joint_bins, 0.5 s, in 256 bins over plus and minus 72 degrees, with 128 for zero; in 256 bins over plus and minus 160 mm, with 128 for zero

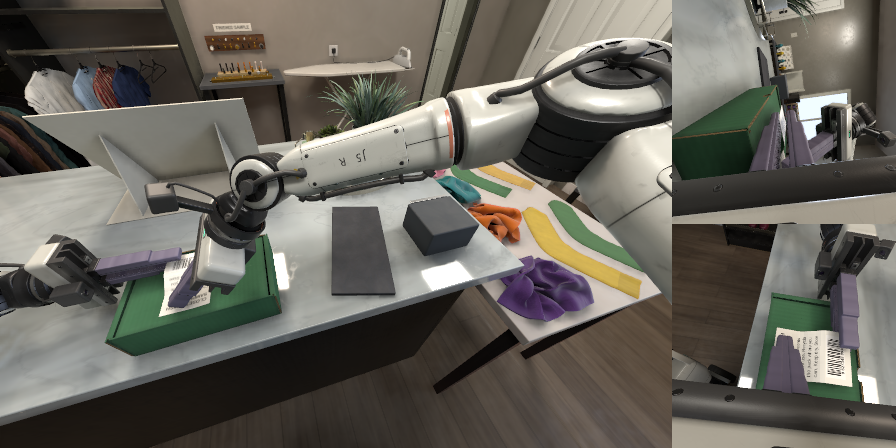R joints 106 -4 -108 88 -48 34 -37, 331 251 88, -20 65 -73, 95 30 1, 0. L joints 66 87 -99 93 9 68 -35, 409 295 90, 31 -95 -5, 1 -5 100, 10. Torso joints 381. Base. Head 0 45. Camera 151 0 434, 71 0 -70, 0 -100 0

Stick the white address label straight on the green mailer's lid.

130 129 129 128 129 129 129 1 132 127 132 114 120 137 139 20 128 128 128 128 128 128
